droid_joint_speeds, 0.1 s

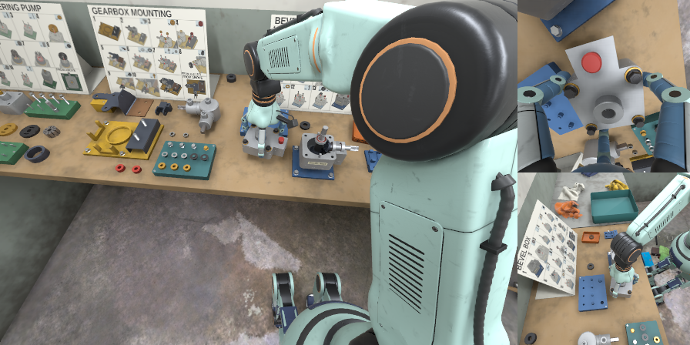R joints -22 23 88 -5 59 -91, 480 195 71, 1 0 -100, -42 91 0, 104, tips 0 -61 147, 51 30 147, -51 30 147. Torso joints 175. Camera 48 210 560, 53 0 -85, 0 -100 0

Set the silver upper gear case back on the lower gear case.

[-0.02, -0.15, -0.23, 0.01, 0.38, -0.01, 0.38, 0.000, 0.000, 0.000, 0.000, 0.000, 0.000, 0.000, 0.000, 0.000, 0.000]
